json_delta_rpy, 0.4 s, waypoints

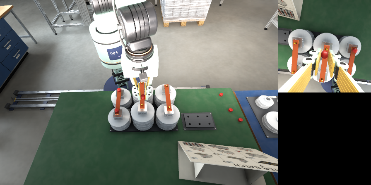R 733 27 320, 1 1 -100, -34 -94 -1, 21. Base. Camera 1078 -78 852, -56 14 -82, 32 94 -6

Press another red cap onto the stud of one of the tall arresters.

{"arm": {"position": {"x": -2.1, "y": -6.0, "z": -2.4}, "rotation": {"roll": -0.5, "pitch": 0.4, "yaw": -0.1}, "grip": 0.01}, "base": {"forward": 0.0, "left": 0.1, "turn_left": 0.0}}
